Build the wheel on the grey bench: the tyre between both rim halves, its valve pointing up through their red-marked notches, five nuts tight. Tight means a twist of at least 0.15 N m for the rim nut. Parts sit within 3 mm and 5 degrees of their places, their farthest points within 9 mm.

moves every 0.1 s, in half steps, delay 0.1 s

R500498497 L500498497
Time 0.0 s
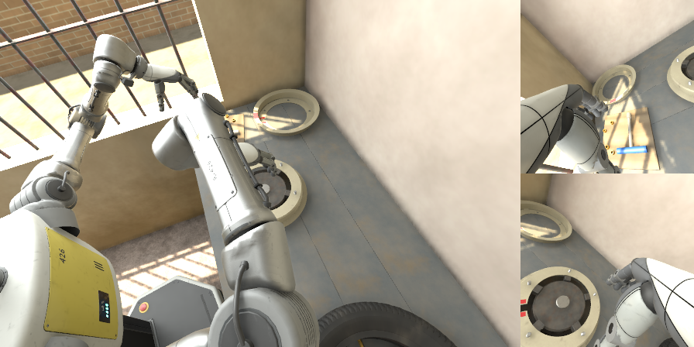C554 R474633344500600500588500548104t509490633i525612635m507613635r489613631e490584253 L413631426500600500412500453104t509510633i525388635m506387635r489387631e324639421

R500494497 L500494497
R498486496e500490503 L498486496e501488501
R498474496e500478503 L497474497e500478500
R497464497e500468503 L497462497e503466500
R499456499e500462503 L498454496e504458501
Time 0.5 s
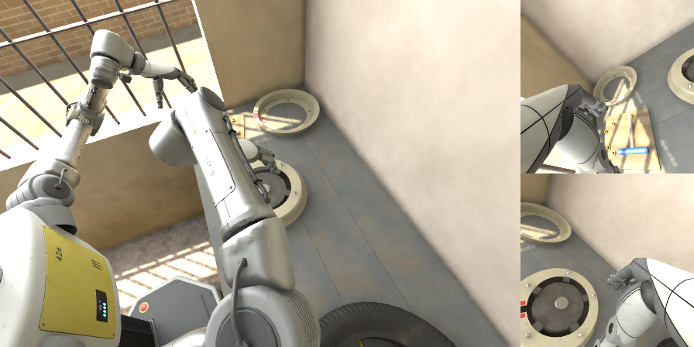C554 R474626344500600500588500548104t509490633i525612635m507613635r489613631e490580253 L413625426500600500412500453104t509510633i525388635m506387635r489387631e324634421

R500446497e499456501 L500446497e504450501
R500450497e499458501 L500450497e501454501
R498458496e500462503 L498456496e501460501
R498460496e500464503 L498460496e503462500
R500460497e500464503 L500460497e503464500
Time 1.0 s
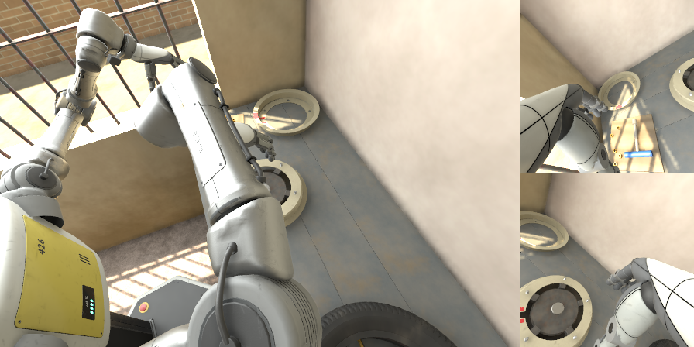C554 R474614344500600500588500548104t509490633i525612635m507613635r489613631e490568253 L413613425500600500412500453104t509510633i525388635m506387635r489387631e324621421

R500460497e500464503 L500458497e503462500
R498462496e500464503 L499460499e500462500
R498462496e500466503 L497462497e500464500
R499462499e500468503 L498464496e503466500
R499464499e500468503 L498464496e503466500
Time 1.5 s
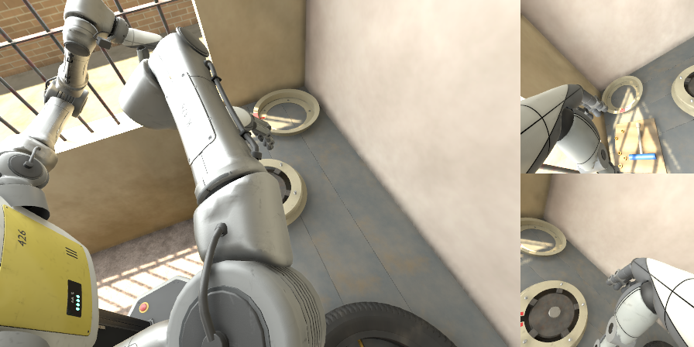C554 R474605344500600500588500548104t509490633i525612635m507613635r489613631e490557253 L413604426500600500412500453104t509510633i525388635m506387635r489387631e324611421

R498462496e500466503 L500460497e503464500
R498460496e501464501 L500458497e503462500
R498458496e500462503 L498458496e503462500
R500460497e500464503 L498460496e500464500
R500460497e500466503 L498460496e501462501
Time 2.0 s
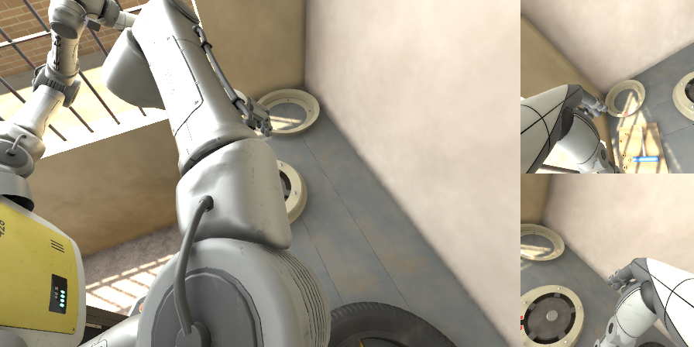C554 R474593344500600500588500548104t509490633i525612635m507613635r489613631e490547253 L413592426500600500412500453104t509510633i525388635m506387635r489387631e324600421

R500464497e500468503 L497462497e503466500
R498468496e502468504 L499466499e501470499
R498474496e503472503 L500474497e500474497
R498484496e502484504 L498484496
hold
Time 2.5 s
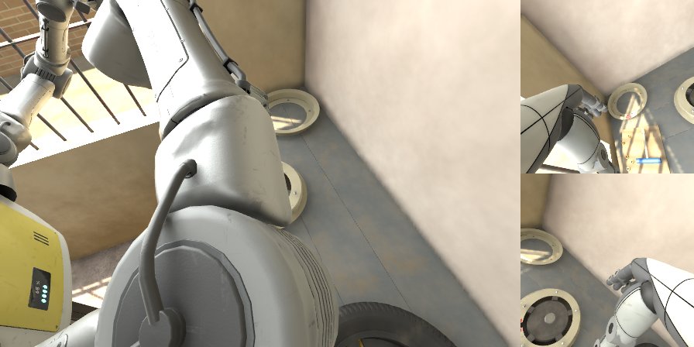C554 R474587344500600500588500548104t509490633i525612635m507613635r489613631e490539253 L413586426500600500412500453104t509510633i525388635m506387635r489387631e324593421

hold
hold
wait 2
R497498497501500501500
R492502500503502506500
R480508501506502514500
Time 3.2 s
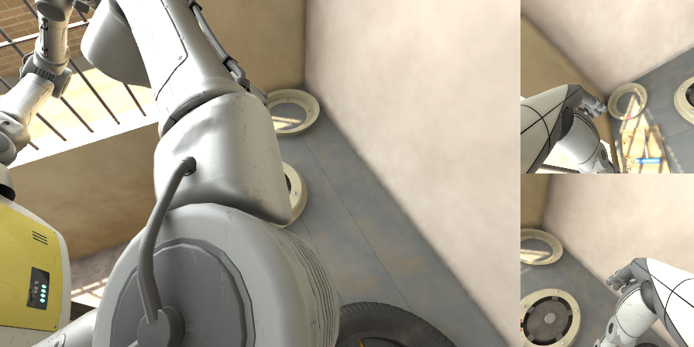C554 R473587344498600501588501547104t509490633i525612635m507613635r489613631e490539253 L413586426500600500412500453104t509510633i525388635m506387635r489387631e324593421

R466514504509504525500e508522500
R452516508514508538500e510528498
R438516511516512547500e513536498
R424512512519518559500e517552496
R414502513521522571500e518562495
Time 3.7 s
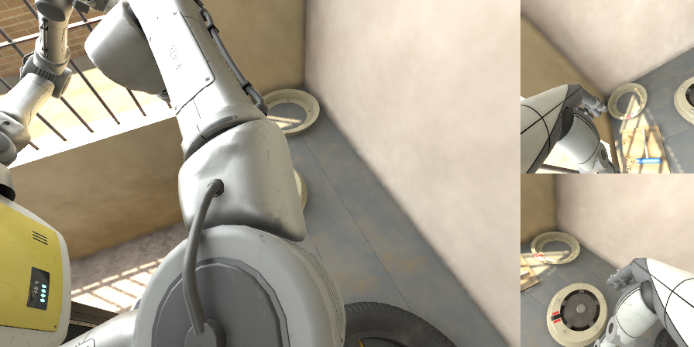C554 R460591347468594513587524542104t509490633i525612635m507613635r489613631e493548252 L413586426500600500412500453104t509510633i525388635m506387635r489387631e324593421

R410488512518528584500e519572491
R410468512514534597500e518580489
R420446510510540607500e518584481
R438424508503546620500e513596480
R465404506494550630500e512602475
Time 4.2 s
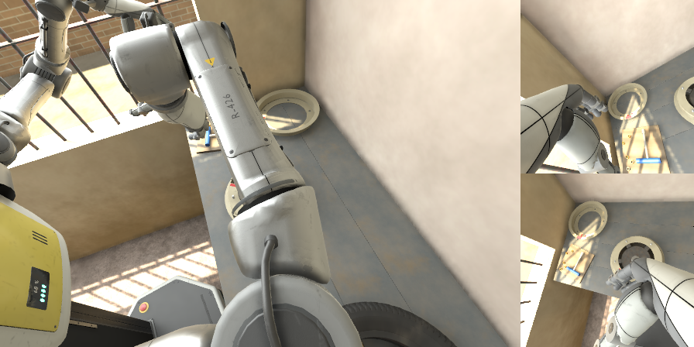C554 R433578353416526547540589522104t509490633i525612635m507613635r489613631e498568248 L413586426500600500412500453104t509510633i525388635m506387635r489387631e324593421

R500392503484548641500e506608470
R541386500474546652500e499618469
R580394495465540661500e492624465
R618416490459532669500e484624461
R654448484455522676500
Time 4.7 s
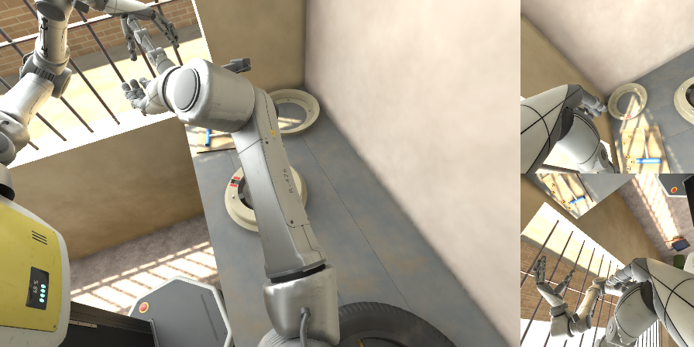C554 R450547355471452583418557504104t509490633i525612635m506613635r489613631e498596238 L413586426500600500412500453104t509510633i525388635m506387635r489387631e324593421

R680486476454510683500
R695530468454500689500
R698576460458492690500
R688618450467486692500
R669654441475482692500
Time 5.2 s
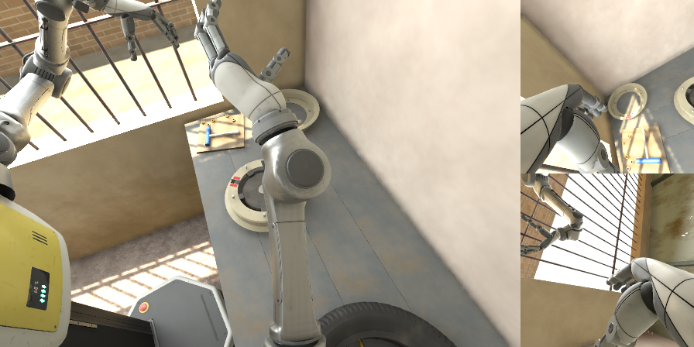C554 R503562348520502598457410511104t509490633i525612635m506613635r489613631e486627224 L413586426500600500412500453104t509510633i525388635m506387635r489387631e324593421

R649668428484490676500
R639644400484514629500e434578445
R624618375474530582500e444554443
R592610362466526561500e450542443
R561610357464520551500e451536444
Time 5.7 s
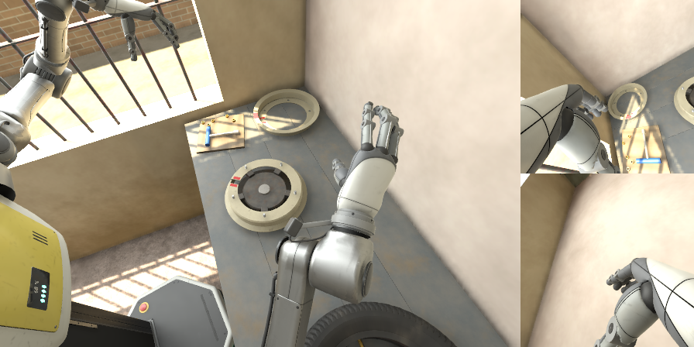C554 R536597324508533594559422523104t509490633i525612635m506613635r489613631e471644207 L413586426500600500412500453104t509510633i525388635m506387635r489387631e324593421

R553622342455520540500e455524437
R551630324446522529500e460510428 L500498497
R538624314444518525500e463502428
R518610315446514523500e465498432
R499592325450508522500e469492436
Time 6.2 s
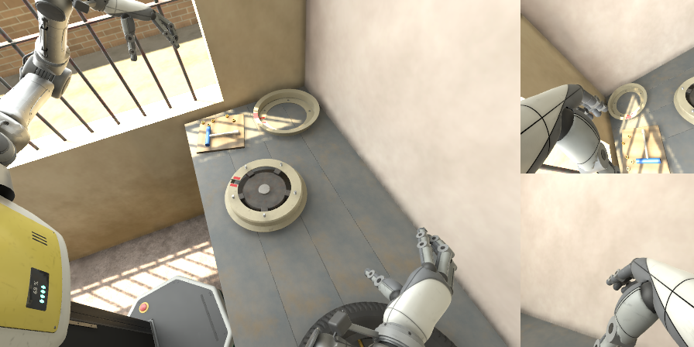C554 R548635273505575566585463536104t509490633i525612635m506613635r489613631e458648188 L413586425500600500412500453104t509510633i525388635m506387635r489387631e324593421

R484574341456504522500e474490443
R474558357461502521500e475488450
R471544372467500518500e480488457
R469534389472498518500e483488462
R469524409478496515500e487488469
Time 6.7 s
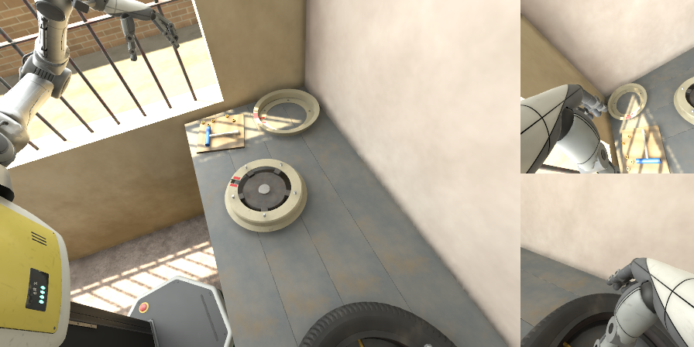C554 R542651238491591541590490542104t509490633i525612635m506613635r489613631e450646174 L413586425500600500412500453104t509510633i525388635m506387635r489387631e324593421

R475514430482496511500e491488478
R480508451486498509500e495490485
R487504469492498506500e500494492
R494500486
hold
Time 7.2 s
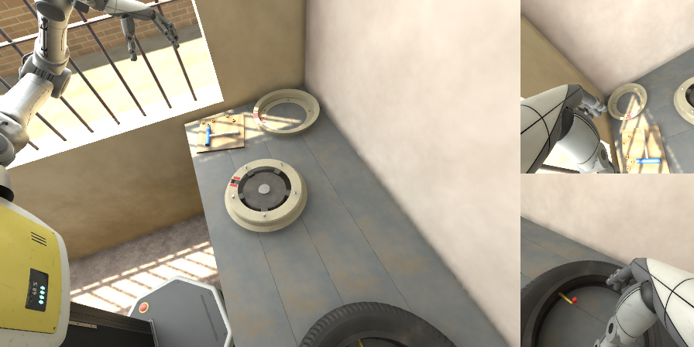C554 R536655223482594530589503545104t509490633i525612635m506613635r489613631e448644170 L413586425500600500412500453104t509510633i525388635m506387635r489387631e324593421

R499498499
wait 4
R499496499
hold
hold
hold
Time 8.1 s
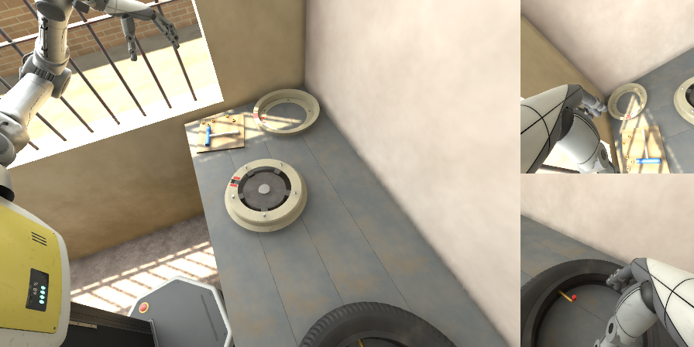C554 R536654223482594530589503545104t509490633i525612635m506613635r489613631e448644170 L413586425500600500412500453104t509510633i525388635m506387635r489387631e324593421

L500500500
L510510501497500497500
L527526503491500495500e527528500
L545544504486500495500e541546500
L568562500481502494500e555558496
L589578492478502491500e566570490
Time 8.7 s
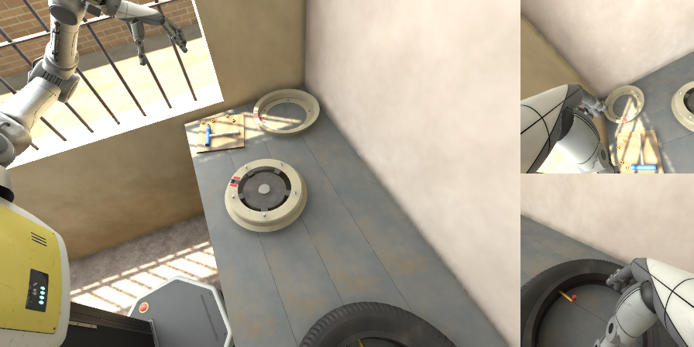C554 R536654223482594530589503545104t509490633i525612635m506613635r489613631e448644170 L421593426503600492412498453104t509510633i525388635m506387635r489387631e332602421

L607592479478504491500e581580483
L624602460477506492500e598586473
L642612435479508494500e612586462
L653614405480510495500e620582450
L658612376483514495500e626576437
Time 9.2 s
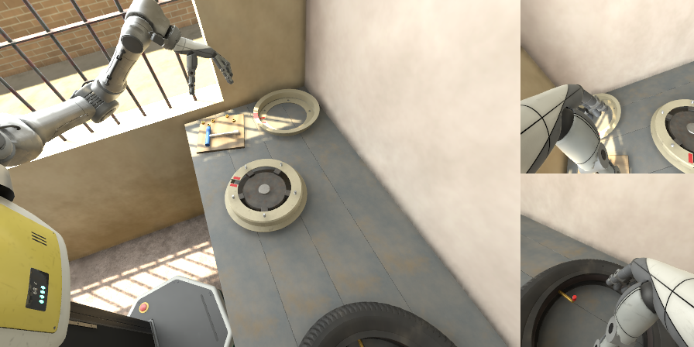C554 R536654223482594529589503545104t509490633i525612635m506613635r489613631e448644170 L459624411506594468409492460104t509510633i525388635m506387635r489387631e359623412

L655604349487518496500e629568426
L644590326493520496500
R496498499 L631578308498522496500
L611562306501522496500
L589548312503522494500
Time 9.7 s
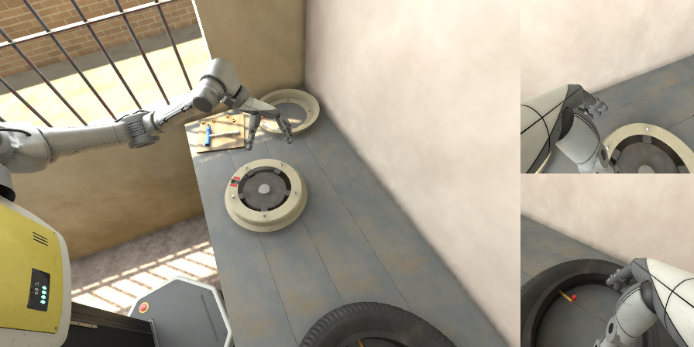C554 R536654222482594529589503545104t509490633i525612635m506613635r489613631e448644170 L494646369500592461403491478104t509510633i525388635m506387635r489387631e392636390

L568536326504522493500
L551524348505520491500
L535514380505516491500
L519510414503510494500
L508504450501506496500
